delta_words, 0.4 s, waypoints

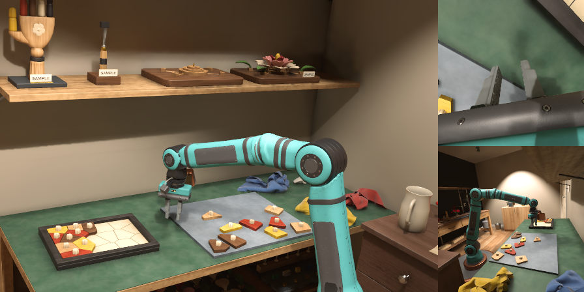R -85 815 1675, 0 100 0, -99 0 17, 30. Camera 896, 3 30 95, 99 -10 0

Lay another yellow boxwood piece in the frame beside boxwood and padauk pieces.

R right 171 up 1 away 28 ccw 8
